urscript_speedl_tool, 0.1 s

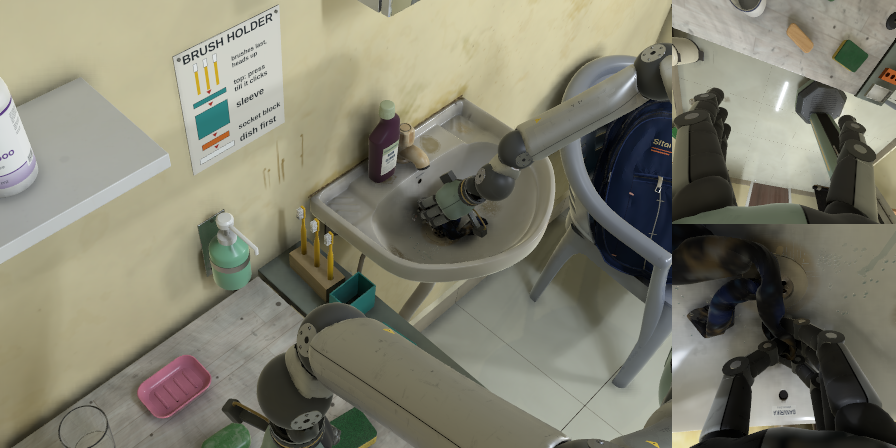R 227 1247 1143, -42 81 42, -71 -1 -70, 0, tips 0 -5 144, 23 2 145, 0 12 150, -23 -3 145. L -31 921 383, 0 100 0, 53 0 85, 126, tips 0 76 145, 23 -74 147, 0 -74 147, -23 -74 147. Base. Camera 1259, 1 75 66, 100 -1 0

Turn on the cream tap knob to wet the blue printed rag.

speedl(in_tool([0.000, 0.000, 0.000, 0.00, 0.00, 0.00]), a=5) # right
rq_move(255) # right
set_thumb([0.000, -0.015, 0.003]) # right
set_index([0.000, 0.000, 0.000]) # right
set_middle([0.000, 0.013, 0.005]) # right
set_ring([0.000, 0.013, 0.004]) # right
speedl(in_tool([0.000, 0.000, 0.000, 0.00, 0.00, 0.00]), a=5) # left
rq_move(0) # left
set_thumb([0.000, 0.000, 0.000]) # left
set_index([0.000, 0.000, 0.000]) # left
set_middle([0.000, 0.000, 0.000]) # left
set_ring([0.000, 0.000, 0.000]) # left
set_base([0.000, 0.000, 0.00])
